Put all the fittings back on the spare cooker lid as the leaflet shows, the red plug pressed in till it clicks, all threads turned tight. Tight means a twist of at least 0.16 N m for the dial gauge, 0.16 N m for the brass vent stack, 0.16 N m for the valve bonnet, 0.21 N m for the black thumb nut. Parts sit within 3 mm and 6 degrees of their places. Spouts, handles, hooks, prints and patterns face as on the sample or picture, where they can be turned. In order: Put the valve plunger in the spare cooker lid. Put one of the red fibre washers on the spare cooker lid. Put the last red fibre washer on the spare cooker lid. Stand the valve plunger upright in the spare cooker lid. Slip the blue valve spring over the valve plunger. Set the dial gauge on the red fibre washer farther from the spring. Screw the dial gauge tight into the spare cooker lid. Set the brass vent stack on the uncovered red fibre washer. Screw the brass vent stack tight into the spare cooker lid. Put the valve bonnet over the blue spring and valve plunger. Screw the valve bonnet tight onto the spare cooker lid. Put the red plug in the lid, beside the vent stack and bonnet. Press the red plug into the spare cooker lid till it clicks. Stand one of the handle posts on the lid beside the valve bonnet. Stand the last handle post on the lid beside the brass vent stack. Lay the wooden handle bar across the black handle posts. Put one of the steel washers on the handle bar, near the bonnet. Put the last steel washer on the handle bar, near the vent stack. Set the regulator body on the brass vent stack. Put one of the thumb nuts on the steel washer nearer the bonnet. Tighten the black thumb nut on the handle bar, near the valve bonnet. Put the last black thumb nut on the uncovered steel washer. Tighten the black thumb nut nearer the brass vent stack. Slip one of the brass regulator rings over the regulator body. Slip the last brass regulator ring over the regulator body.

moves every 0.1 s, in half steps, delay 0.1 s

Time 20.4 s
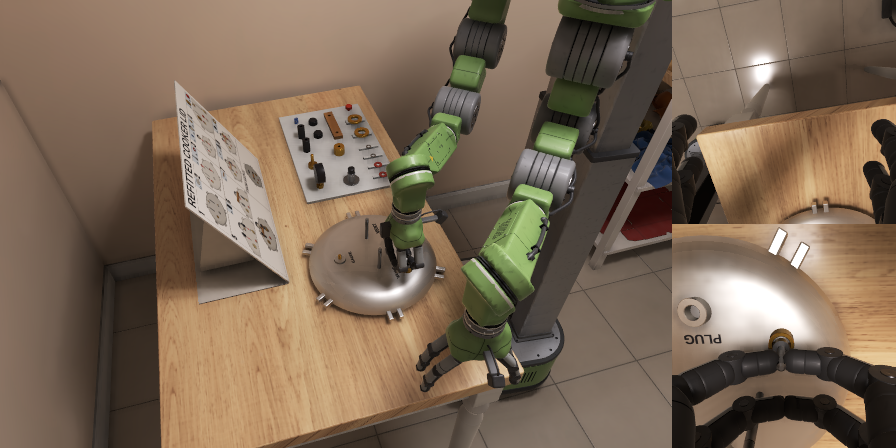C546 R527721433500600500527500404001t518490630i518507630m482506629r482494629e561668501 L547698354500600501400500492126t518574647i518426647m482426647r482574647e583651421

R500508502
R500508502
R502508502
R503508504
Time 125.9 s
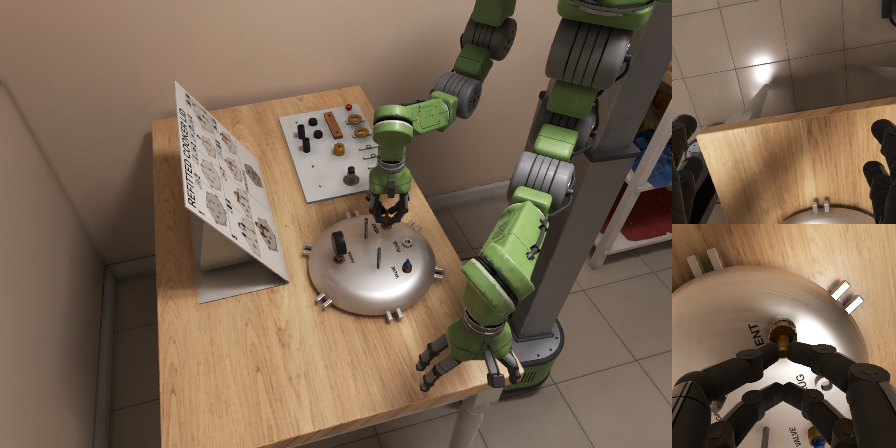C546 R521715464500600500598500479003t518490645i518509645m482504646r482494647e565673524 L547698354500600501400500492126t518574647i518426647m482426647r482574647e583653420

R486500511500612500500
R486500513500612500500
R491498516500610500500
R493498519500610500500
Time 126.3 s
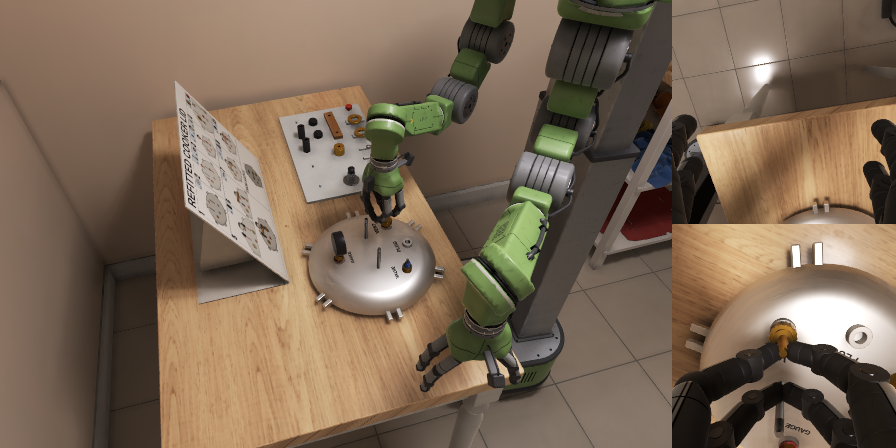C546 R518715466500600500549500413003t518490645i518509645m482504646r482494647e564676524 L547698354500600501400500492126t518574647i518426647m482426647r482574647e583652420

R497500519500610500500e501506506
R500500520500612500500e504500509
R504498522500612500500
R507498519500612500500
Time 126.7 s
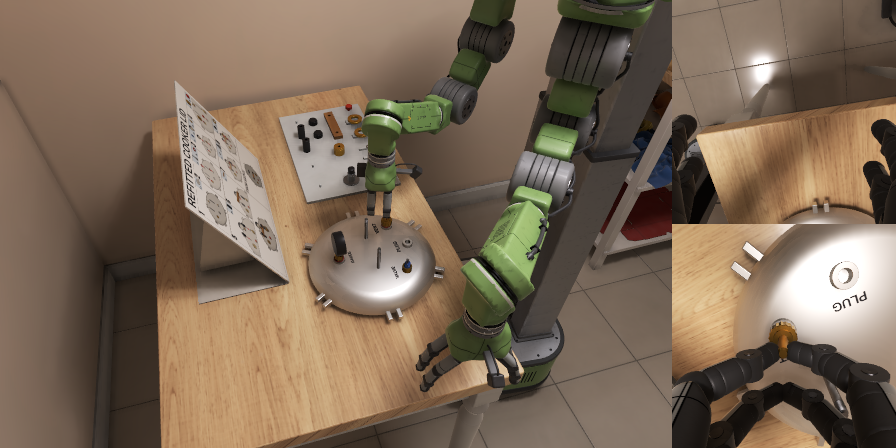C546 R517715470500600500468500405003t518491645i518509645m482504646r482494647e565677526 L547698354500600501400500493126t518574647i518426647m482426647r482574647e583652420

R511500516500610500500
R515500516500610500500
R517500513500610500500
R518500509500604500500
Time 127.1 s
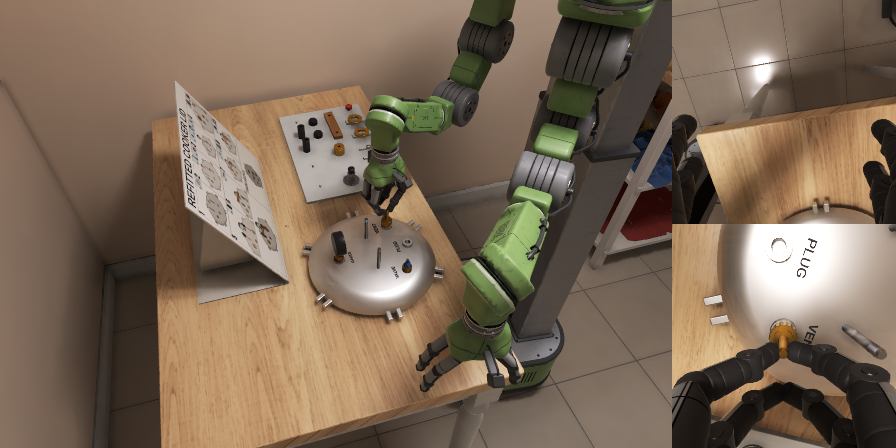C546 R520715473500600500408500460003t518491645i518509645m482504646r482494647e567681528 L547698354500600501400500492126t518574647i518426647m482426647r482574647e583652420

R513498506500564500500
R505498503500522498500i499474486
hold
R503498504500500500500
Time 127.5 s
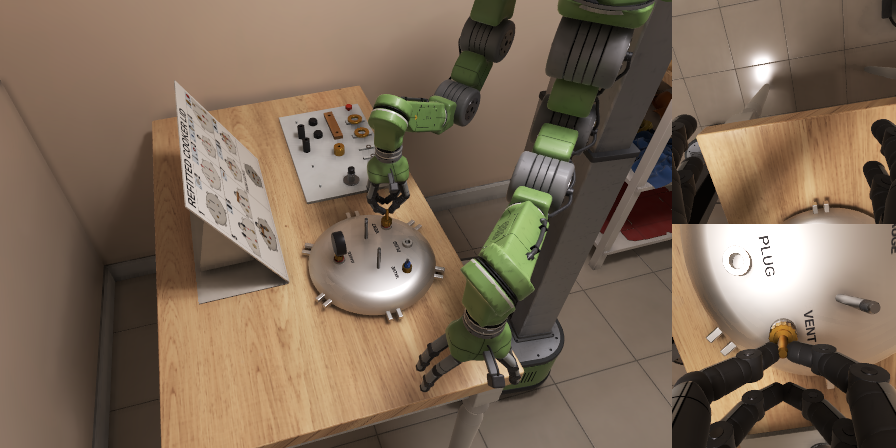C546 R521715474500600500401500489003t518490645i518509645m482504646r482494647e567680529 L547698354500600501400500492126t518574647i518426647m482426647r482574647e583652420

Ri499474485
hold
Rt501513494i499480490m500477487r500523488
R500498502500496500500t500504498i500493497m500492496r500508496
R500498502500490500500t500499500i500501500m500501500r500499500
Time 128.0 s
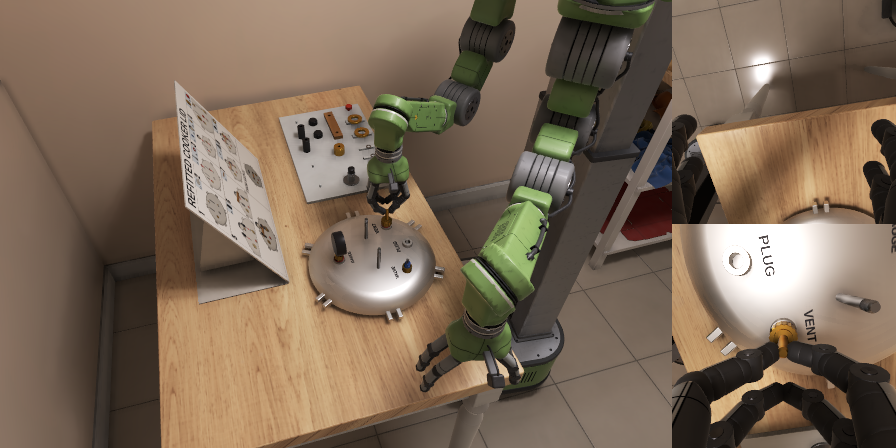C546 R521715474500600500401500488003t518490645i518509645m482504647r482493647e567680529 L547698354500600501400500492126t518574647i518426647m482426647r482574647e583652420

R498496502500482500500t500499500m500501500r500499500e500490500 Le500502498
R496496501500470500500t500498500i500501500m500501500r500499500
R493494497500436500500t500498500i500502500m500502500r500498500
R489494494498404500500t500495500i500505500m500506500r500494500
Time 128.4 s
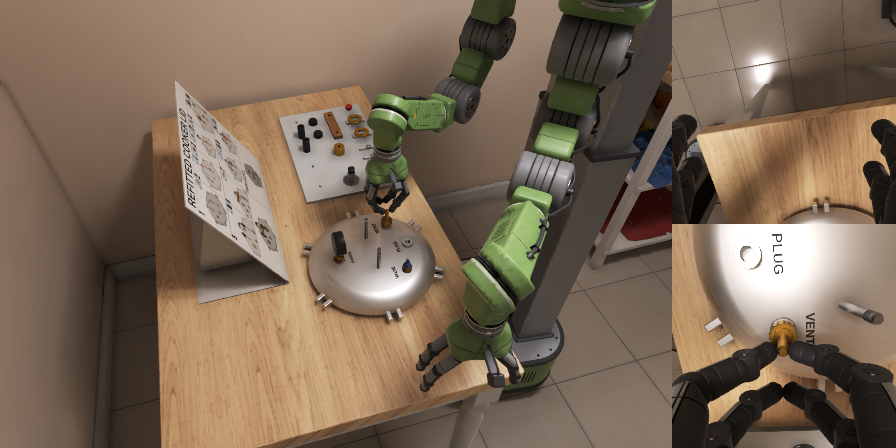C546 R520714473500600500408500461009t518487646i518512646m482506647r482491647e567678528 L547698354500600501400500492126t518574647i518426647m482426647r482574647e583652420

R486494492498390500500i500506500m500510499r500492499
R488494490500388500500t500497501i500504501
R494494487500388500500t500500501i500501501m500506500
R497496484500388502500
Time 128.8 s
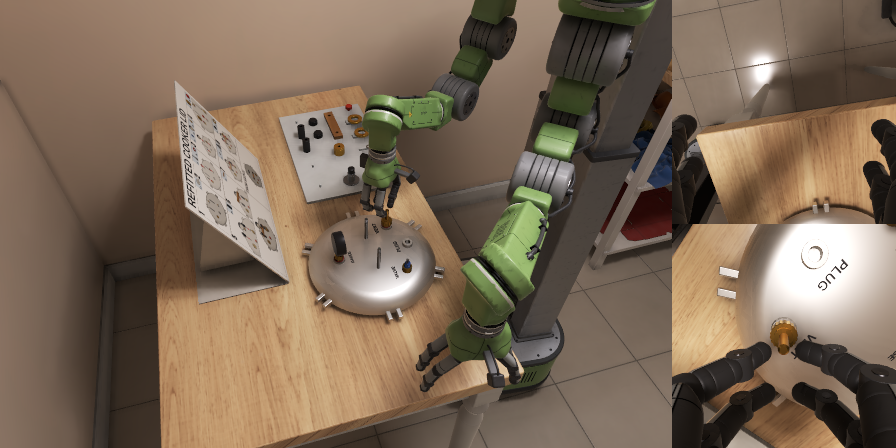C546 R517713470501600500468500405018t518483646i518517647m482515646r482484646e565674526 L547698354500600501400500492126t518574647i518426647m482426647r482574647e583652420

R501498484498388502500
R503498485500388500500
R508498486500386500500
R512500486500386500500
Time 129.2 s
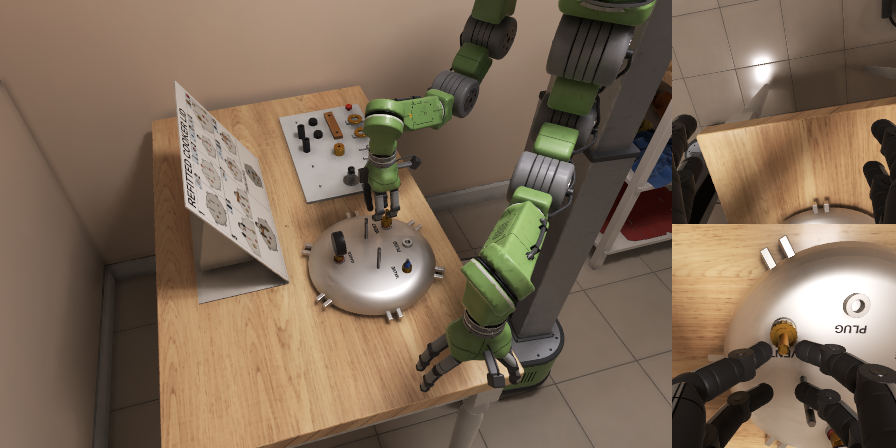C546 R518713467500600500550500414016t518484647i518516647m482516647r482483646e564671524 L547698354500600501400500492126t518574647i518426647m482426647r482574647e583652420

R514500489500388500500t500499500
R517498493500388500500
R520498497498386500500
R518500501498388500500
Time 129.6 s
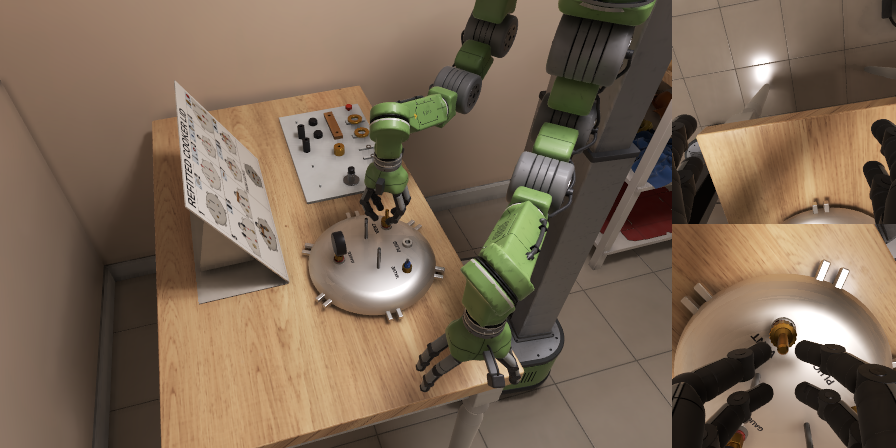C546 R521713464500600500598500481017t518483647i518516647m482516647r482483646e566668525 L547698354500600501400500492126t518574647i518426647m482426647r482574647e583652420

R519498505500388500500
R517498507500388500500
R518498509500386500500
R515500514500386500500
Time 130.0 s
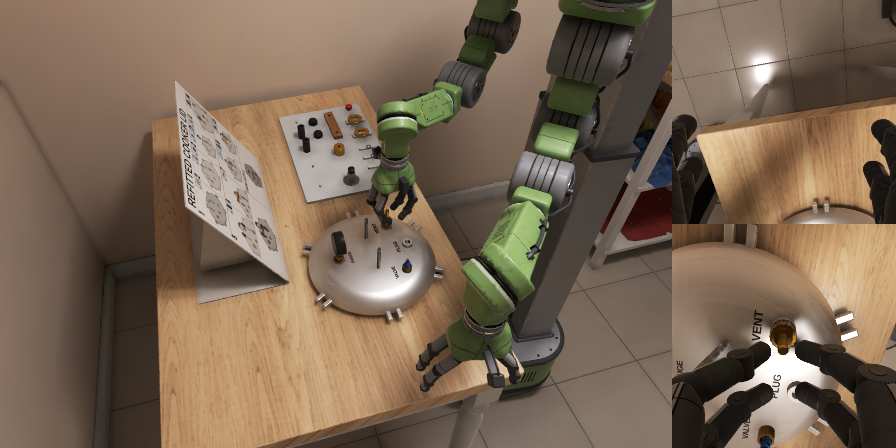C546 R524713465500600500579500562017t518483647i518516647m482516647r482483646e569665527 L547698354500600501400500492126t518574647i518426647m482426647r482574647e583652420

R511500516500388500500
R509500519500388500500
R505498519500388500500
R502498520500386500500
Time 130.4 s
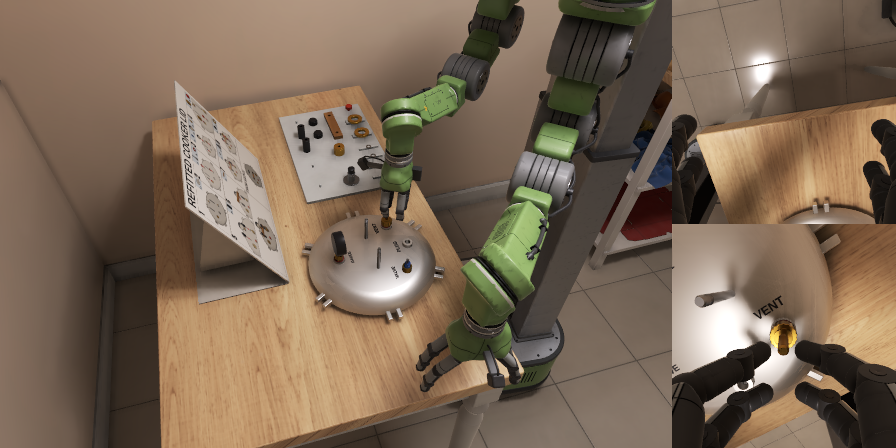C546 R526713469500600500506500600017t518483647i518516647m482516647r482483646e571662530 L547698354500600501400500492126t518574647i518426647m482426647r482574647e583652420

R497500519500386500500
R495504517500388500500
R491508516498388500500
R490508514498394500500
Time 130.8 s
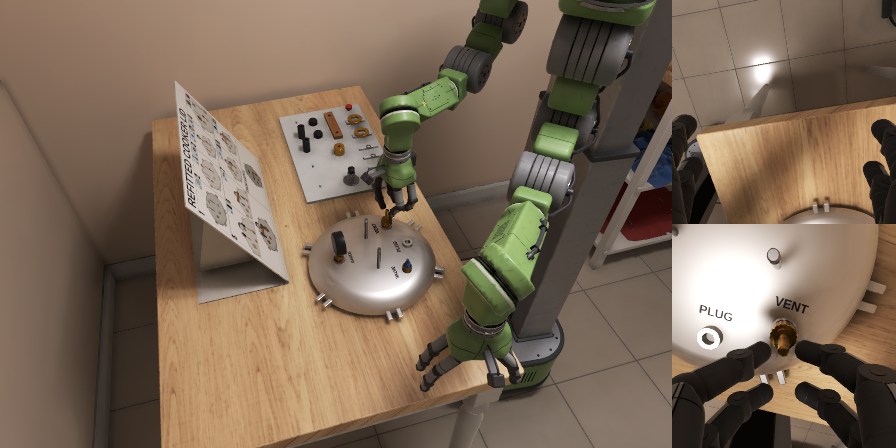C546 R525714472500600500429500570017t518483647i518516647m482516647r482483646e572659533 L547698354500600501400500492126t518574647i518426647m482426647r482574647e583652420

R494504509500434502500
hold
R500498502500496500500
hold
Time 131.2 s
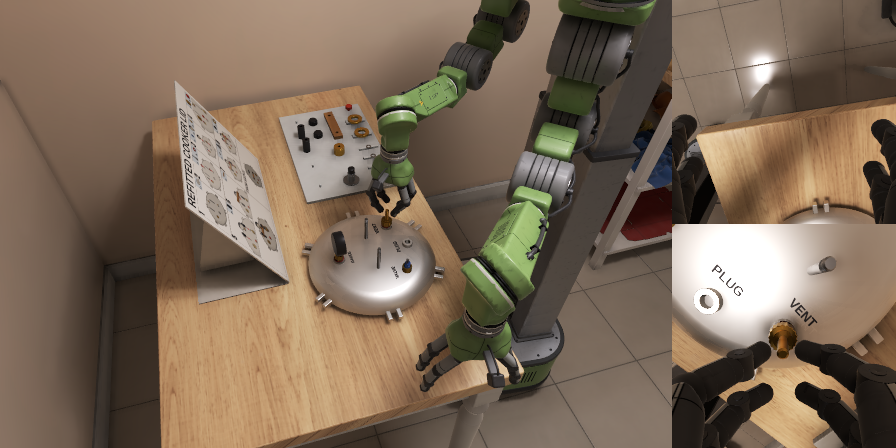C546 R524715473500600500411500546017t518483647i518516647m482516647r482483646e572658533 L547698354500600501400500492126t518574647i518426647m482426647r482574647e583652420

R502500502
R502500502t500503500i500497500m500497500r500502500
Rt500505500i500495500m500495500r500504500
Rt500505500i500494500m500495500
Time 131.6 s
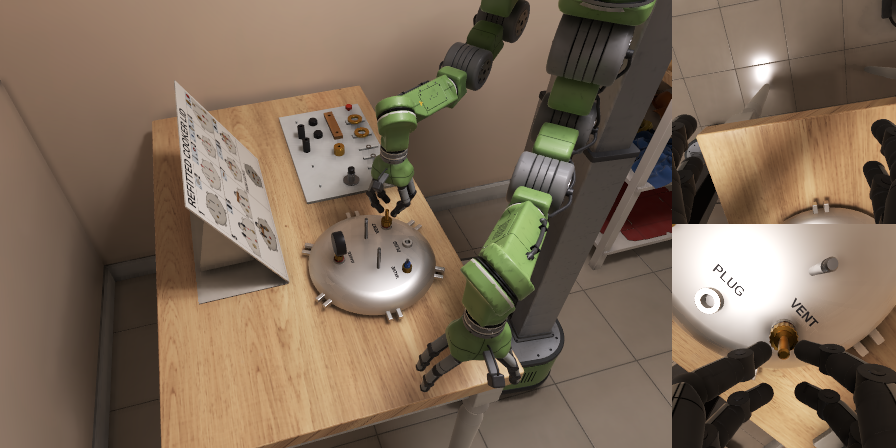C546 R524715473500600500411500546013t518486647i518514647m482514647r482485646e572658533 L547698354500600501400500492126t518574647i518426647m482426647r482574647e583652420

Rt500505500i500494500m500495500r500504500
Rt500505500i500494500m500494500r500504500
Rt500503500i500499500r500504501
Rt500500499i500500499m500494500r500504500
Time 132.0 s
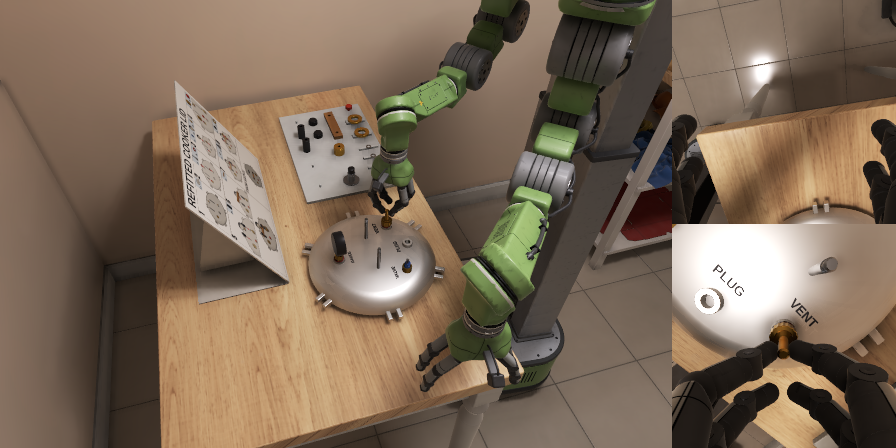C546 R524715473500600500411500546006t518489648i518511648m482508647r482489647e572658533 L547698354500600501400500492126t518574647i518426647m482426647r482574647e583652420

Rr500505500
Rr500506500
Rt500509497i500487495m500490495r500511495
Rt500517493i500476489m500479488r500520489
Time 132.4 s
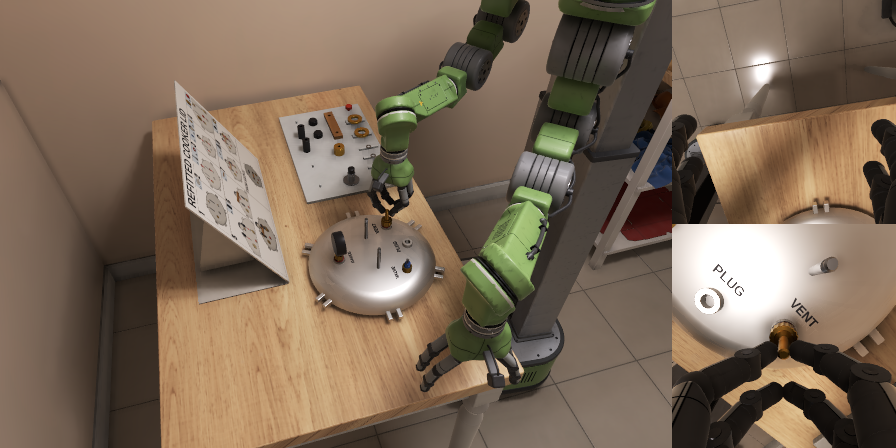C546 R524715473500600500411500546004t518490646i518510647m482505647r482493647e572658533 L547698354500600501400500492126t518574647i518426647m482426647r482574647e583652420

Rt500522489i500469483m500472481r500527482
R502498502500508500500
R508498497500550500500m500473483
R511498492500592500500r500525484
R512498488500610500500
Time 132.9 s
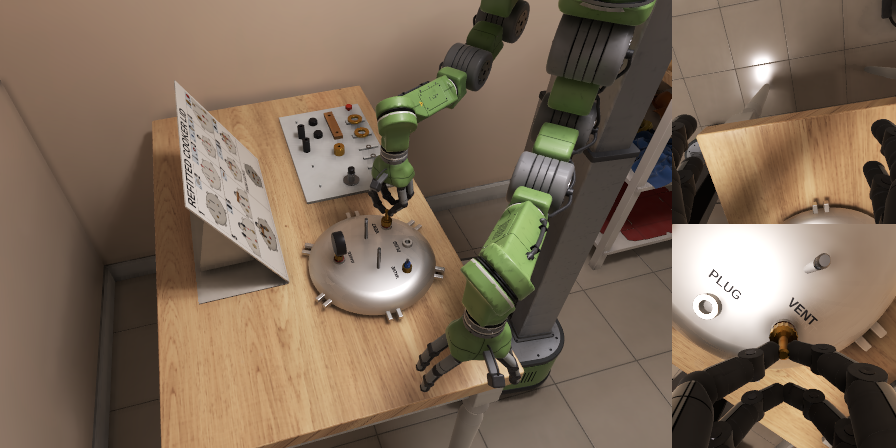C546 R525715472500600500426500567003t518491646i518509646m482504646r482494646e572660533 L547698354500600501400500492126t518574647i518426647m482426647r482574647e583652420

R510498486500614500500
R505498485498616500500
R502498486498616502500
R498498486500614502500
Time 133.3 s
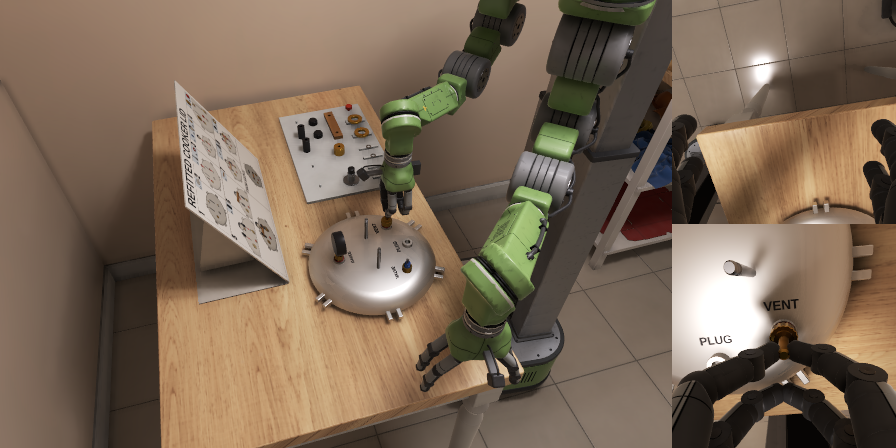C546 R526715469500600500502500600003t518491646i518509646m482504646r482494645e571664530 L547698354500600501400500492126t518574647i518426647m482426647r482574647e583652420

R496498487500614500500
R492498487500616500500
R488498490500616500500
R487498494498616500500
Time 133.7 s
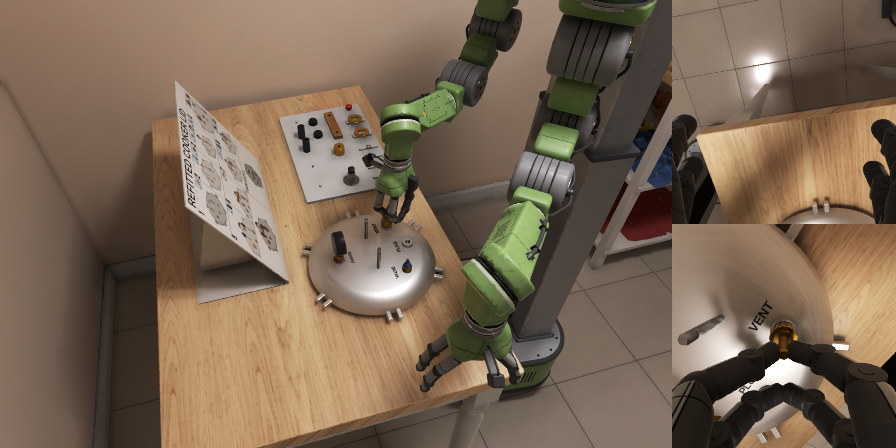C546 R524715465500600500578500563003t518491646i518510646m482504646r482494645e568667526 L547698354500600501400500492126t518574647i518426647m482426647r482574647e583652420

R485498497498614500500
R484498501500614500500
R485498505500616500500
R485498509500616500500
